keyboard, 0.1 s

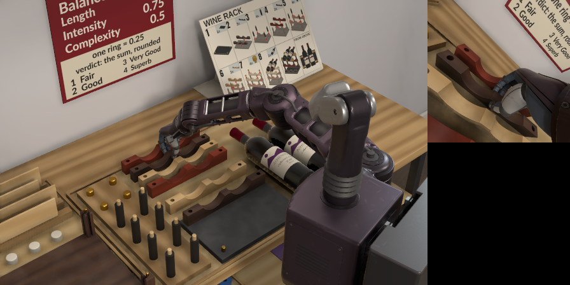R -127 1165 1480, 0 100 0, -64 0 77, 17, tips 13 24 104, 20 54 105, 5 54 104, -8 33 52, -17 33 47. Base. Camera 1209, 0 61 79, 100 1 0

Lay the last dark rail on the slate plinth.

> r5 x15
